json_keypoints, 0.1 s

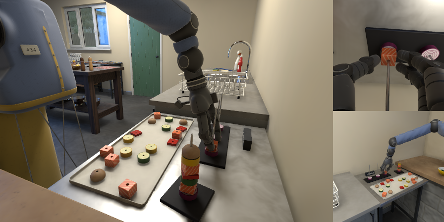R 936 -143 62, 32 -4 -95, 13 99 0, 34, tips 0 -29 176, 15 27 178, -15 27 178. Camera 917 -664 340, -24 91 -34, 97 25 1
{"arm": {"points": [897.0, -137.9, 175.0, 932.4, -169.1, 61.5, 939.2, -116.0, 61.6], "thumb": [0.0, -28.8, 176.4], "index": [15.2, 27.3, 177.6], "middle": [-15.2, 27.2, 178.2]}}

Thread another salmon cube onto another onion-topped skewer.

{"arm": {"points": [889.7, -136.9, 192.3, 921.6, -170.6, 77.7, 929.6, -112.0, 78.0], "thumb": [0.0, -31.7, 176.6], "index": [15.2, 30.3, 177.6], "middle": [-15.2, 30.2, 178.2]}}
